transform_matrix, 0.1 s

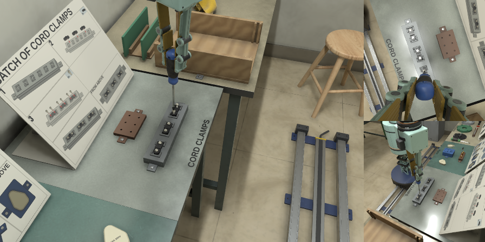R 624 -655 219, 0 0 -100, 90 -44 0, 32. Camera 394 28 726, 21 -67 -71, -96 -29 0
matrix: 0.445 0.896 0.003 0.624 0.896 -0.445 -0.002 -0.655 -0.001 0.003 -1.000 0.219; gripper: 0.032

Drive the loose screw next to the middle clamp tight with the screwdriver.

matrix: 0.349 0.937 0.003 0.624 0.937 -0.349 -0.002 -0.655 -0.001 0.003 -1.000 0.213; gripper: 0.000
